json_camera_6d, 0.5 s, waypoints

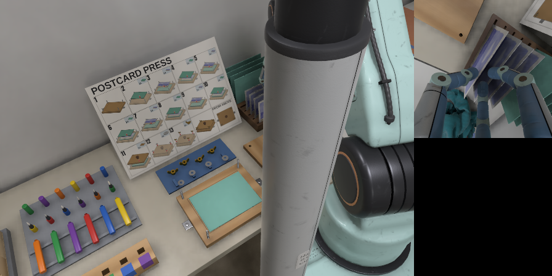R 223 -159 991, 9 66 75, -51 -61 60, 18, tips 0 -17 146, 15 9 146, -15 8 147. Base. Camera 1559, -8 -66 -75
{"arm": {"position": [0.223, -0.159, 0.991], "rotation": [-0.854, 0.434, -0.287, -0.513, -0.612, 0.602], "gripper": 0.018, "thumb": [0.000, -0.017, 0.146], "index": [0.015, 0.009, 0.146], "middle": [-0.015, 0.008, 0.147]}, "base": [0.000, 0.000, 0.000]}

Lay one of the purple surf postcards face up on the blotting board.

{"arm": {"position": [0.226, -0.142, 1.007], "rotation": [-0.854, 0.434, -0.287, -0.513, -0.612, 0.602], "gripper": 0.017, "thumb": [0.000, -0.016, 0.146], "index": [0.015, 0.009, 0.147], "middle": [-0.014, 0.008, 0.147]}, "base": [0.000, 0.000, 0.000]}
